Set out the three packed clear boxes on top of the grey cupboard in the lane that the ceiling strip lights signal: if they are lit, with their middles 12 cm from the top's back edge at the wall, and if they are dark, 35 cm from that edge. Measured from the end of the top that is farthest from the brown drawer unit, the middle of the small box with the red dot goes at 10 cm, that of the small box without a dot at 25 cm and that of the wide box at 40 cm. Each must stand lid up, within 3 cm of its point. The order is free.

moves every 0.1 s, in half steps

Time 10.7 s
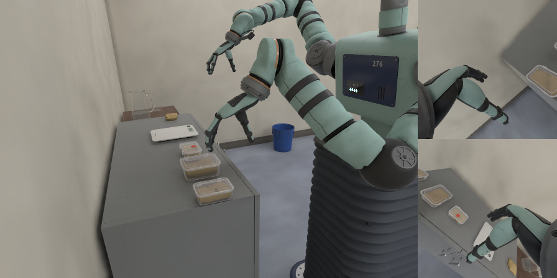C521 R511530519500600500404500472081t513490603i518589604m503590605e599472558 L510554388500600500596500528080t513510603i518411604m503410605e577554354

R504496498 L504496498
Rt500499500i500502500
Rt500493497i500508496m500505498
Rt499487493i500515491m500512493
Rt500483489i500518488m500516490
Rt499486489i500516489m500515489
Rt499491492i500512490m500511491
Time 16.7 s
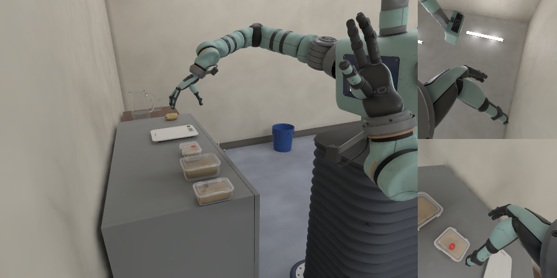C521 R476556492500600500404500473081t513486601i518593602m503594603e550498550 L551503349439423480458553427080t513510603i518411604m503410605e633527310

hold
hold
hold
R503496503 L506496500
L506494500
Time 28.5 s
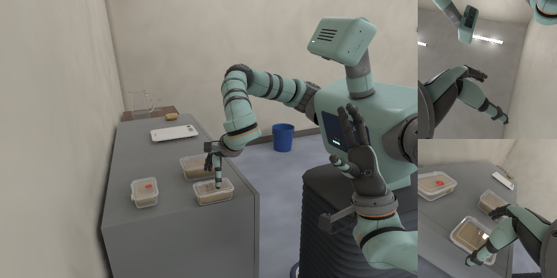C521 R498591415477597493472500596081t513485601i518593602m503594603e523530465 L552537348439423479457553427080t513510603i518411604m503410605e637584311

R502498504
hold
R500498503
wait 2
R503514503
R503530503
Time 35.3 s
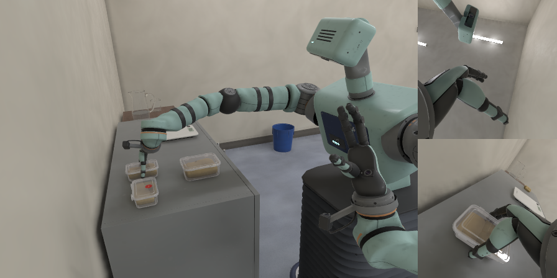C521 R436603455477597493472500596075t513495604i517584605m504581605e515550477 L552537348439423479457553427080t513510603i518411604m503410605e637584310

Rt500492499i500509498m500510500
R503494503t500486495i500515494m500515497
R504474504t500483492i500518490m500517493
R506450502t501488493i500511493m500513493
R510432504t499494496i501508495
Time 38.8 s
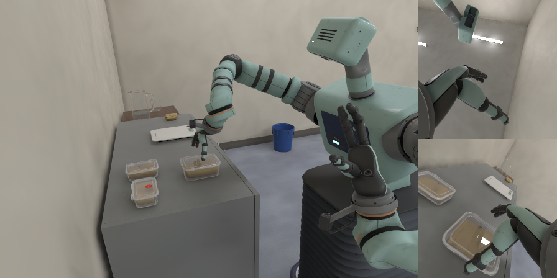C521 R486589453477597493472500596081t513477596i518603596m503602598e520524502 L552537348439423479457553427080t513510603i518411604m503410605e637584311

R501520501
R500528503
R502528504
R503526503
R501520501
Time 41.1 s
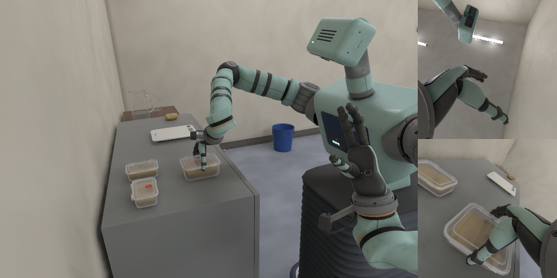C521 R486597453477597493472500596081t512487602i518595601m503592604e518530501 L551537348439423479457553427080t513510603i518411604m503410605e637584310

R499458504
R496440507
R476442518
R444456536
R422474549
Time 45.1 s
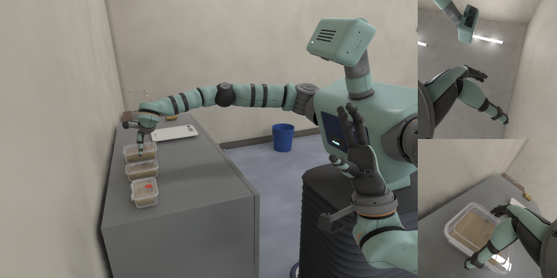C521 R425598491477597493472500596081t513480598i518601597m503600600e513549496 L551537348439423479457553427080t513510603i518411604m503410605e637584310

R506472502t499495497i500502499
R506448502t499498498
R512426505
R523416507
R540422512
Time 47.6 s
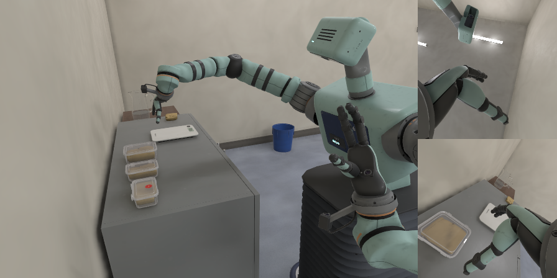C521 R444569496477597493472500596081t513477596i518602596m503603598e524525519 L551537348439423479457553427080t513510603i518411604m503410605e637584311

done
